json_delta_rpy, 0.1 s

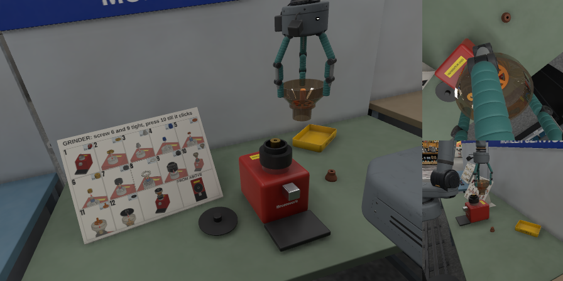R 454 92 330, 0 -1 -100, -1 -100 1, 107. Base. Camera -139 465 542, 88 -18 -44, -25 -96 -12

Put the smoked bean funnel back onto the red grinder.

{"arm": {"position": {"x": -6.7, "y": 20.8, "z": 1.8}, "grip": 0.75}}
